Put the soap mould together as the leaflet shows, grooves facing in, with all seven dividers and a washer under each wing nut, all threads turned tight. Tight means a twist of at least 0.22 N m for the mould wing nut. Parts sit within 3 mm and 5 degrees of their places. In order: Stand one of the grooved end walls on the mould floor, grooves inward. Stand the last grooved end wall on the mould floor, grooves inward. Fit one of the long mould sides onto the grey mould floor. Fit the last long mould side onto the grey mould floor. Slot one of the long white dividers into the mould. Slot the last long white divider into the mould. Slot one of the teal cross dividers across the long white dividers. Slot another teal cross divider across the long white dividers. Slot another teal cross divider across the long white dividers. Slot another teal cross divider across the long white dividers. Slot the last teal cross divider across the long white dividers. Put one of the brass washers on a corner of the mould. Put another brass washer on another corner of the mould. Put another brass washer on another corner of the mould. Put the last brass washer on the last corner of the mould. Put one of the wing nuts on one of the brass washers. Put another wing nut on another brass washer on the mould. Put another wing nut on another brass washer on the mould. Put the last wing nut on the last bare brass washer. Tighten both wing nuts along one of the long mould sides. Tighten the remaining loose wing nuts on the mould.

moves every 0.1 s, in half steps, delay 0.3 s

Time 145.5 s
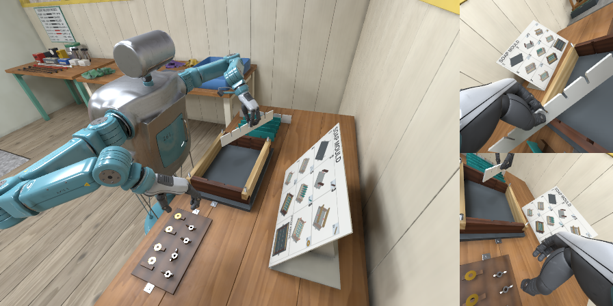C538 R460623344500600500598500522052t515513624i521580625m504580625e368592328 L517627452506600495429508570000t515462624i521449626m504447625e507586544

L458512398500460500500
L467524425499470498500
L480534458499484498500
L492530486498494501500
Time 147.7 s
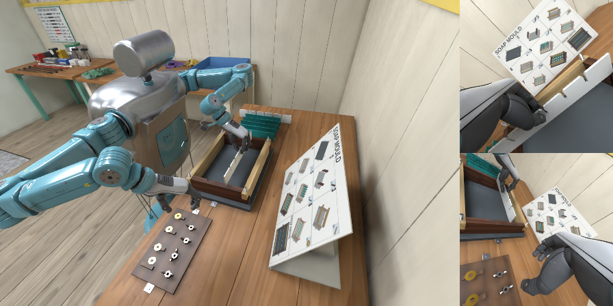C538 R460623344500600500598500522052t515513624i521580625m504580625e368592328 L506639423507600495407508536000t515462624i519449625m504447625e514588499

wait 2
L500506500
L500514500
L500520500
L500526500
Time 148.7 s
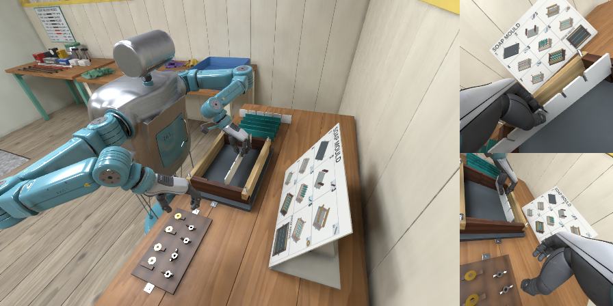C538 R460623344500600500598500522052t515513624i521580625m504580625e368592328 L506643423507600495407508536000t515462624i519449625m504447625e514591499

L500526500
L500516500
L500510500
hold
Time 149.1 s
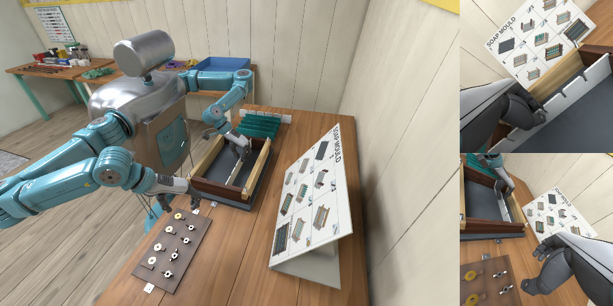C538 R460623344500600500598500522052t515513624i521580625m504580625e368592328 L506651423507600495407508535000t515462624i519449625m504447625e514595498

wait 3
L500502500t501493498i500506498m500502499
Lt500501500i500501500m500501500
Li500499500m500499500
Lt500501500i500498500m500498500
Lt500501500i500498500m500497500
Lt500502500i500497500m500497500
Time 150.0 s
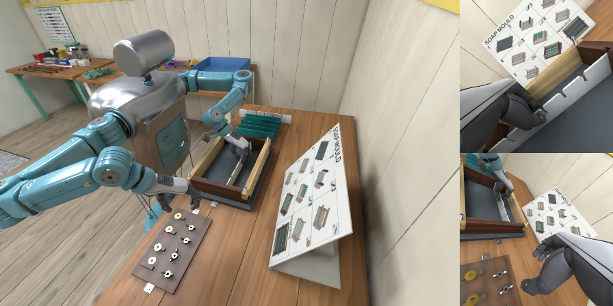C538 R460623344500600500598500522052t515513624i521580625m504580625e368592328 L506652423507600495407509535001t514464624i519448626m504447625e514595498

Lt501508500i500490500m500492500
Lt501507500i501491500m500492500
Lt501503500
hold
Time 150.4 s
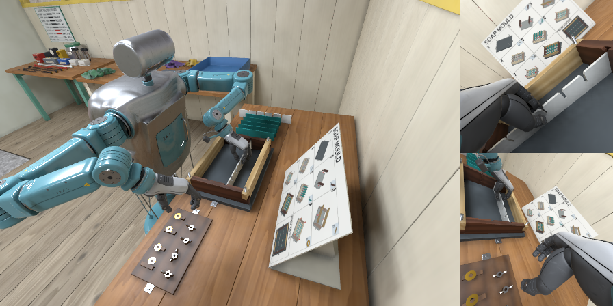C538 R460623344500600500598500522052t515513624i521580625m504580625e368592328 L506652423507600495407508536006t514466624i520445626m504444625e514595498

L500494500t500501500i501497500m501497500
L500476500i501497500
L501454502
L504432509500504500500m500499500
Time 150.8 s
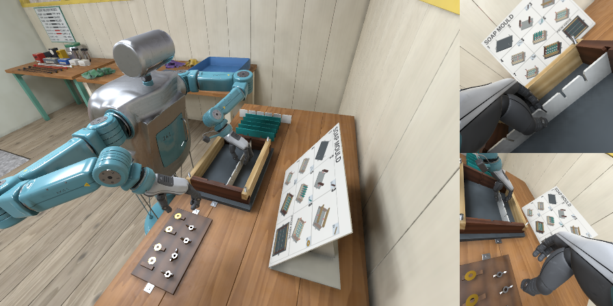C538 R460623344500600500598500522052t515513624i521580625m504580625e368592328 L506652423507600495407508536018t515470624i520437626m504437625e514595498

L509422524500510500500e504452544
L524434557500524500500e504460597
L536456589500538500500e496478653
L546480611500548500500e476500686
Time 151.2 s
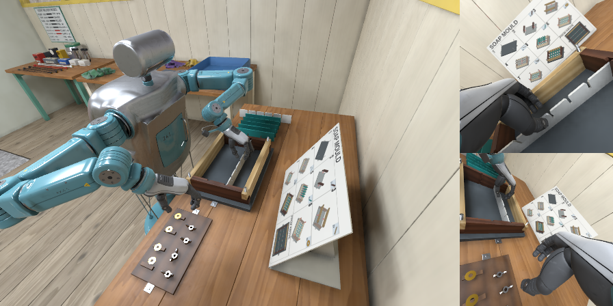C538 R460623344500600500598500522052t515513624i521580625m504580625e368592328 L507641424507600495408509537022t515472624i521434626m504434625e514588503

L548492617500552500500
L547500619502552499500
L549500618502552499500
L549502618502552499500
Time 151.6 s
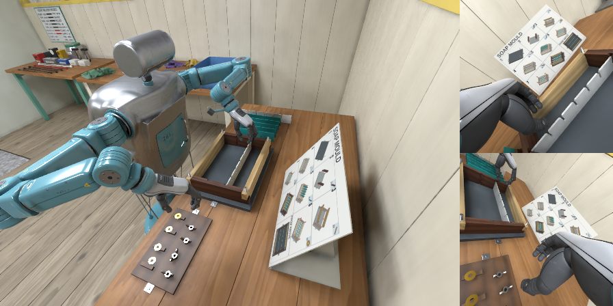C538 R460623344500600500598500522052t515513624i521580625m504580625e368592328 L514634443506600493422509561023t515472624i521434626m504434625e510587538

L547500615500552500500
L549498612500550500500
L549500612500550500500
L547500615502552499500
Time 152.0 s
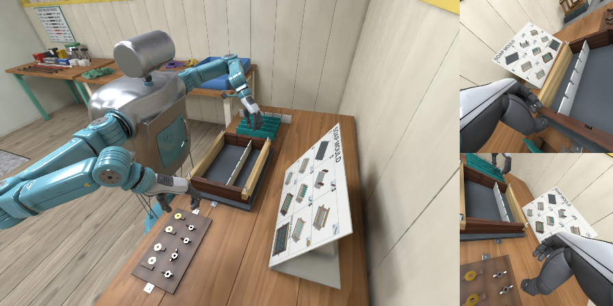C538 R460623344500600500598500522052t515513624i521580625m504580625e368592328 L524634467503600492449509586023t515472624i521434626m504434625e492591565

L546500617502554499500
L547500619502556499500
L548502617502556499500e517494487
L548502617502554499500
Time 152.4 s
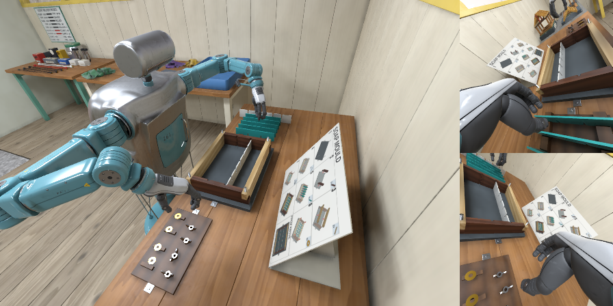C538 R460623344500600500598500522052t515513624i521580625m504580625e368592328 L534633491501600491482509598023t515472624i521434626m504434625e484593572

L546506611502552499500
L536532589502544499500
L526556563503532501500
L513562536504518500500
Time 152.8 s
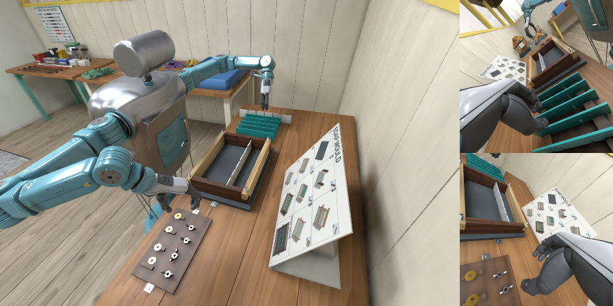C538 R460623344500600500598500522052t515513624i521580625m504580625e368592328 L545634518498600490524510597023t515472624i521434626m504434625e489592568

L505552513
L500530500
hold
hold
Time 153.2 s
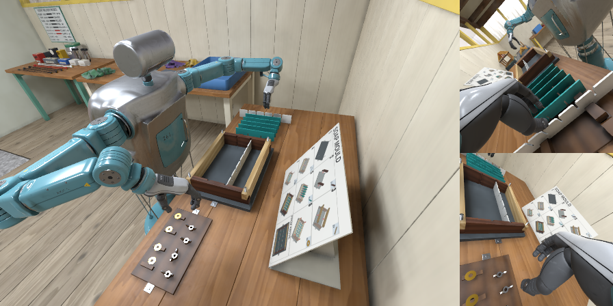C538 R460623344500600500598500522052t515513624i521580625m504580625e368592328 L548643527497600491537510592023t515472624i521434626m504434625e494595563

hold
hold
L500518500
L497536499
